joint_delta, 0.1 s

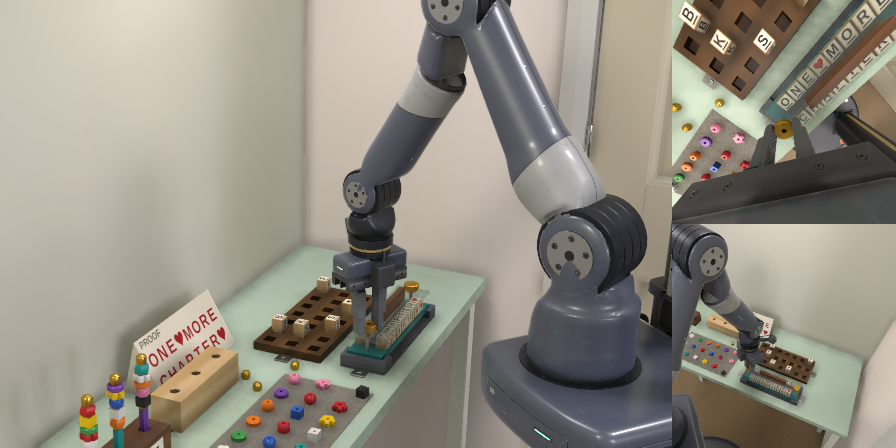R joints 65 41 107 0 32 -165, 216 -332 74, 0 1 -100, -98 -17 0, 24. Torso joints 532. Base. Camera 940 1095 836, -40 -85 -35, -91 42 2

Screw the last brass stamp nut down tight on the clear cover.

R500510500500488500476 B500500500
